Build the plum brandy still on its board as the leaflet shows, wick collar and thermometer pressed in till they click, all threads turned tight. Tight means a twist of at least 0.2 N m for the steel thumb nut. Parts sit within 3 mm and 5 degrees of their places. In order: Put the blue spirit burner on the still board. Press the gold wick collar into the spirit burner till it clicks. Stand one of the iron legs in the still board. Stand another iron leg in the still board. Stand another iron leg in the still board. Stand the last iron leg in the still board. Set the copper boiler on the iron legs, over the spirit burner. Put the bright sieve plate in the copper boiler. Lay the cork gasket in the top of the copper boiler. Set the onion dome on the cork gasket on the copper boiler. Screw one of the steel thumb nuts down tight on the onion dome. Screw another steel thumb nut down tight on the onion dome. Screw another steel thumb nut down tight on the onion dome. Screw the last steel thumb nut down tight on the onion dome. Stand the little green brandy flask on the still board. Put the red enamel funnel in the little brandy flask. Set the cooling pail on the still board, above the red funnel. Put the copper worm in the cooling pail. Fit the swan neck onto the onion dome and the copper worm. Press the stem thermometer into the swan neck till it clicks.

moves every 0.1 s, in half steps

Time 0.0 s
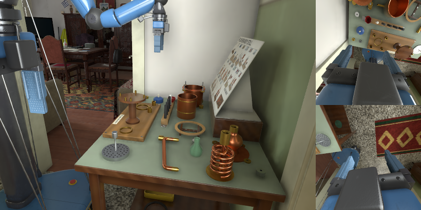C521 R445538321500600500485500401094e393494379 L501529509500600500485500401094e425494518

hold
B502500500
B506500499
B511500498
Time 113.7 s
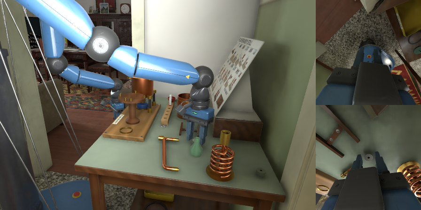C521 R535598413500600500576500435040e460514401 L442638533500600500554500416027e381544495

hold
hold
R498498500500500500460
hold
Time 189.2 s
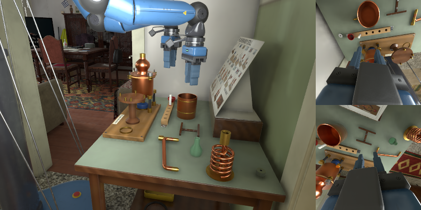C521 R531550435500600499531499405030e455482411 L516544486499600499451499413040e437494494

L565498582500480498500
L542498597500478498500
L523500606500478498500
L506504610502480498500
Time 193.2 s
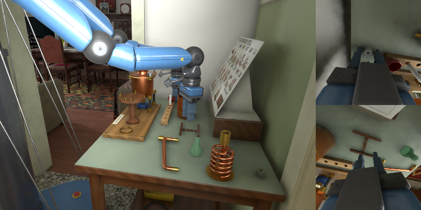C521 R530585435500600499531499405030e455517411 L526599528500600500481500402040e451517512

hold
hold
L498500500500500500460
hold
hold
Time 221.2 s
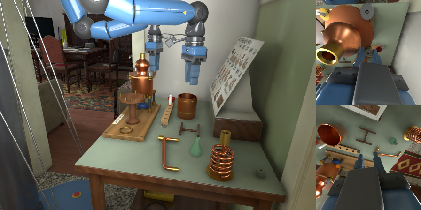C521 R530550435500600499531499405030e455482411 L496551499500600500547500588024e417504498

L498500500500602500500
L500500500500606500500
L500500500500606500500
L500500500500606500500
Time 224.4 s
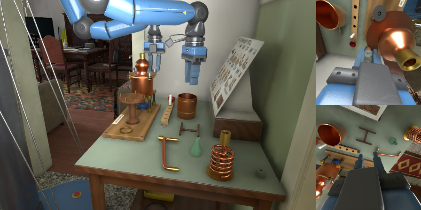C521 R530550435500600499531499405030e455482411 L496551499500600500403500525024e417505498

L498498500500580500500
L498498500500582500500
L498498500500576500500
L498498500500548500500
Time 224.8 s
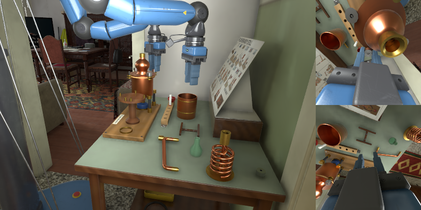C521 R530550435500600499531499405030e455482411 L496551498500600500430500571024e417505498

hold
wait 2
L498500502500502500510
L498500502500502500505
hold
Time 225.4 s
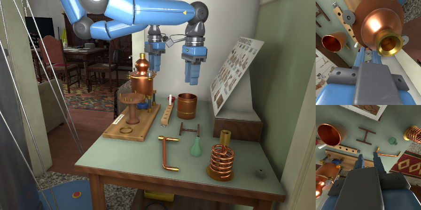C521 R530550435500600499531499405030e455482411 L496551498500600500432500574028e417505498

hold
L500498500
hold
R503486496502504498500 L500488500500498500500
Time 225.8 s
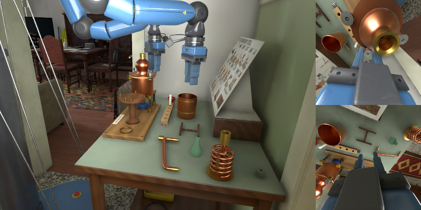C521 R530549435500600499530500405030e455482411 L496551499500600500433500574029e417505498

R507464491503512494500 L497472504500494498500
R517442478501520490510 L487464516501476492500
R530428460502528486500 L470470536500452486500
R543422444502532484500 L458482552497436481500
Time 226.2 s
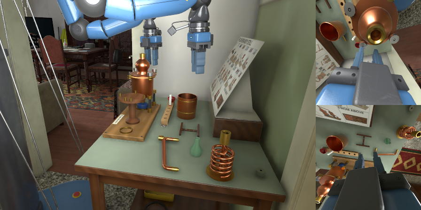C521 R536536429508600501514500401034e454484408 L492544504508600500416506555029e412506499

R548426432502534484500 L453490560495430481500
R554434425500536484500 L448496563495428481500
R558440422498536484500 L444500563494426483500
R560444420498534486500 L437500555492424485500
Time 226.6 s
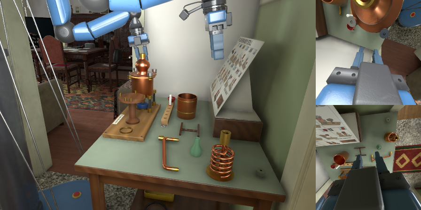C521 R548522412520598497487500401040e458481402 L480544518521598504402521502029e395509500

R561446418496534485500 L428500546490420486500
R559450418496534485500 L417500530487418490500
R559450416494534483500 L409500513485418494500
R557452415492534485500 L408500494482420497500
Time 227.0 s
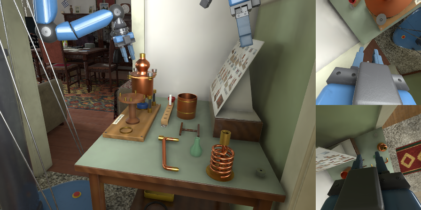C521 R561511394529595487461500408040e465473396 L461544523524597507422524442029e377509495

R559454414492534485500 L408502478482420499500
R559456416492534485500 L413512471481420503500
R554460423492532487500 L420526468481422507500
R544466436493526491500 L431542472480424511500
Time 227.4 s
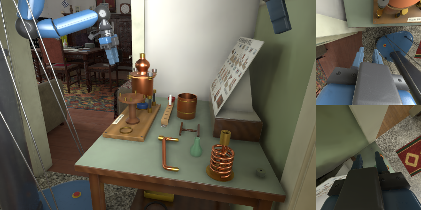C521 R573502376534591474440500420040e473461391 L443548517517598506468511406029e360505489

R531476454495518493500 L445556478482426513500
R518486472497510495500 L460564486485432516500
R507494491 L475566492489438517500
L486556496492448513500
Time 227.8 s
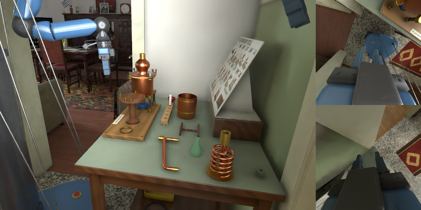C521 R577499371534589470435500424040e477453389 L435561514504600501517501401029e356504489

L492540497495462509500
L498522498497478506500
hold
L498500500500498500500
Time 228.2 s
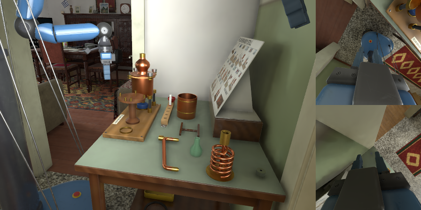C521 R577499371534589470435500424040e477453389 L435566513500600500531500405029e358505489

hold
hold
R500502500 L500502500
R500506500 L500508500
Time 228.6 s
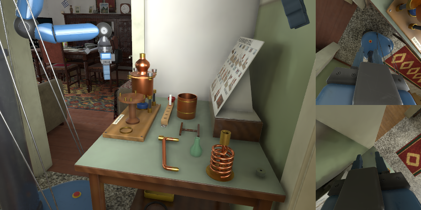C521 R577500371534589470435500424040e477453389 L435566514500600500531500405029e358505489

R500512500e498518502 L500514500e502514500
R500520500e498530502 L500520500e500526500
R500528500e500534502 L500526500e500532500
R500532500e500536502 L500532500e500534500
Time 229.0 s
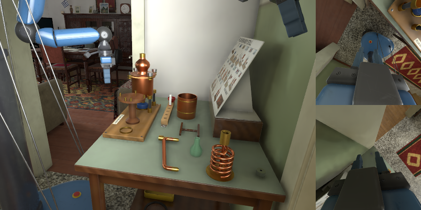C521 R577505371534589470435500424040e477458389 L435571514500600500531500405029e358509489

R500540500e500542502 L500540500e500540500
R500546500e500546502 L500546500e502544500
R500552500e498546502 L500552500e502544500
R500552500e498546502 L500552500e500542500
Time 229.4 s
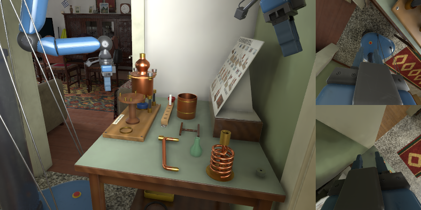C521 R577516371534589470435500424040e477467389 L435582514500600500531500405029e358519489

R500546500e498544502 L500546500e500542500
R500540500e500544502 L500542500e500542500
R500542500e500544500 L498542500e500542500
R500544500e500544500 L498542500e500542500
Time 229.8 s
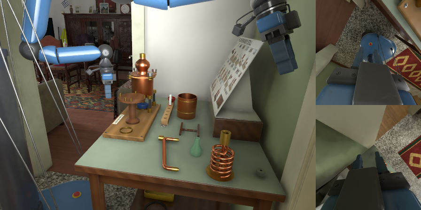C521 R577526371534589470435500424040e477477389 L435592514500600500531500405029e358528489

R500542500e500544500 L500542500e500542500
R500538500e500544502 L500540500e502542500
R500540500e500544502 L500542500e502542500
R500544500e500544502 L500544500e500542500
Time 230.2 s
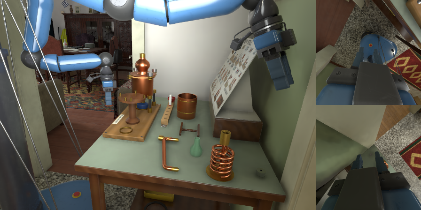C521 R577535371534589470435500424040e477486389 L435602514500600500531500405029e358538489

R500542500e500544500 L500540500e500542500
R500540500e500544500 L500542500e500542500
R500542500e500544502 L500544500e500542500
R500542500e500544502 L500542500e500542500
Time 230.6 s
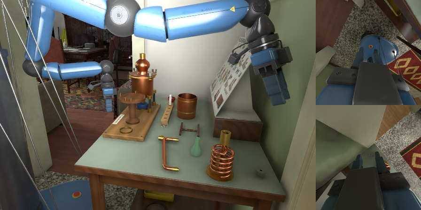C521 R577545371534589470435500424040e477496389 L435611514500600500531500405029e358547489

R500542500e500544502 L500542500e500542500
R500540500e500544500 L500540500e500542500
R500542500e500544500 L500542500e500542500
R500542500e498544502 L500542500e500542500
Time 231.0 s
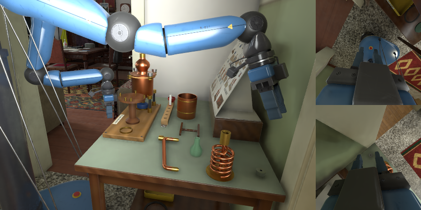C521 R577554371534589470435500424040e477505389 L435621514500600500531500405029e358557489

R500544500e498544502 L498544500e500542500
R500542500e498544502 L498542500e500542500
R500542500e500544500 L500542500e500542500
R500540500e500544500 L500540500e502542500
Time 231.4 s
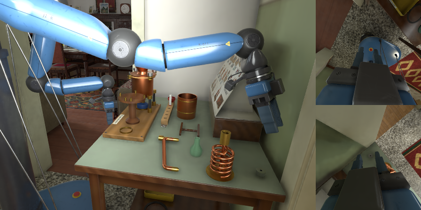C521 R577564371534589470435500424040e477515389 L435630514500600500531500405029e358566489

R500542500e498546500 L500542500e502542500
R500542500e498546502 L500544500e500542500
R498542500e500544502 L500542500e500542500
R500540500e500544502 L500542500e500542500
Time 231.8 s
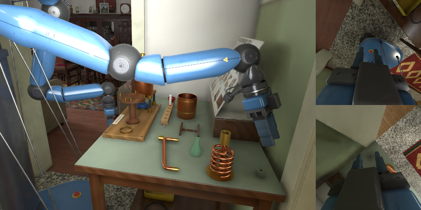C521 R577573371534589470435500424040e477524389 L435640514500600500531500405029e358576489

R500542500e500544500 L500542500e500542500
R500542500e500544500 L500542500e500542500
R500540500e500544500 L500540500e500542500
R500536500e500544500 L500536500e500542500
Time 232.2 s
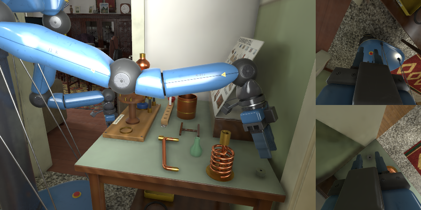C521 R577583371534589470435500424040e477534389 L435649514500600500531500405029e358585489

R500528500e500540500 L498528500e500540500
R500520500e500530500 L498520500e500528500
R500514500e500518502 L500514500e502516500
R500508500 L500508500
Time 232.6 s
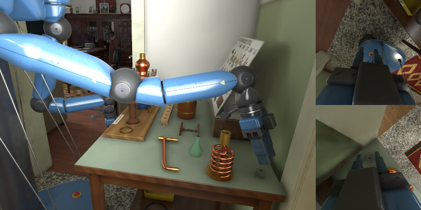C521 R577587371534589470435500424040e477540389 L435653514500600500531500405029e358592489

hold
hold
hold
R498514500
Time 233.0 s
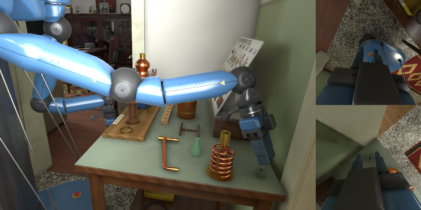C521 R577587371534589470435500424040e477540389 L435653513500600500531500405029e358592489

R498530502498500498500
R498540502
R498540502
R498534502
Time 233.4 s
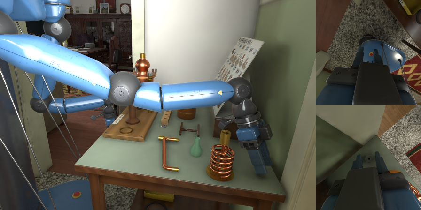C521 R576595371535589470435500424040e476543390 L435653513500600500531500405029e358592489

R498526502
hold
R500504500
R500500500500500500460
hold
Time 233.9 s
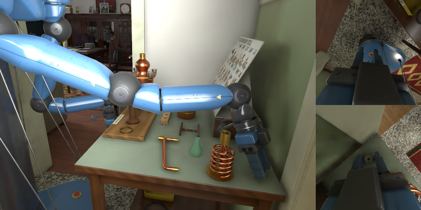C521 R576598371535589470435500424040e476543390 L435653513500600500531500405029e358592489

R500498500
hold
hold
hold
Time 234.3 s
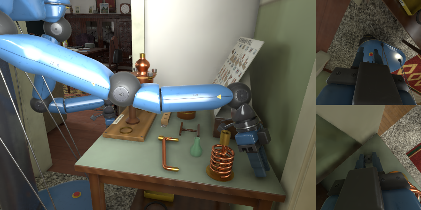C521 R576598371535589470435500424024e476543390 L435653513500600500531500405029e358592489

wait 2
R500498500
R500492500e500492500 L500494500e502494500
R500484500e500484500 L500486500e502486500
R500478500e500476500 L500478500e500478500
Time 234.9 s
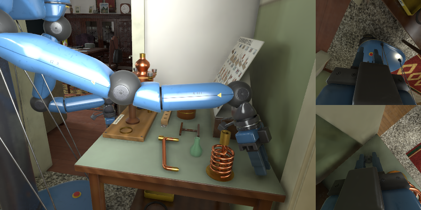C521 R576596371535589470435500424024e476541390 L435652513500600500531500405029e358591489

R498472500e500472500 L498472500e500470500
R498464500e500464500 L498466500e500464500
R500458500e500460500 L500460500e502460500
R500452500e500460500 L500452500e502460500
